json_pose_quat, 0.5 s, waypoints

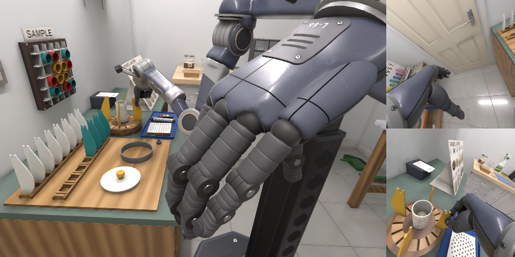R 355 -552 133, 21 -17 -96, -35 -93 9, 0, tips 15 38 124, 17 52 125, 7 45 63, -10 43 56, -22 42 51. L 361 312 358, 0 0 -100, -100 0 0, 96, tips 15 12 123, 21 -106 124, 4 -106 125, -13 -107 122, -28 -104 102. Base. Camera 461 433 485, -34 -83 -44, -93 35 5
{"right": {"position": [0.355, -0.552, 0.133], "rotation": [0.065, 0.976, -0.169, 0.120], "gripper": 0.000, "thumb": [0.015, 0.038, 0.124], "index": [0.017, 0.052, 0.125], "middle": [0.007, 0.045, 0.063], "ring": [-0.010, 0.043, 0.056], "little": [-0.022, 0.042, 0.051]}, "left": {"position": [0.361, 0.312, 0.358], "rotation": [0.001, 0.707, -0.707, 0.001], "gripper": 0.096, "thumb": [0.015, 0.012, 0.123], "index": [0.021, -0.106, 0.124], "middle": [0.004, -0.106, 0.125], "ring": [-0.013, -0.107, 0.122], "little": [-0.028, -0.104, 0.102]}, "base": [0.000, 0.000, 0.000]}

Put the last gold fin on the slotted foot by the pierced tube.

{"right": {"position": [0.355, -0.552, 0.130], "rotation": [0.066, 0.976, -0.169, 0.120], "thumb": [0.015, 0.035, 0.124], "index": [0.016, 0.055, 0.125], "ring": [-0.011, 0.043, 0.055], "little": [-0.021, 0.041, 0.052]}, "left": {"rotation": [0.001, 0.707, -0.707, -0.001]}}
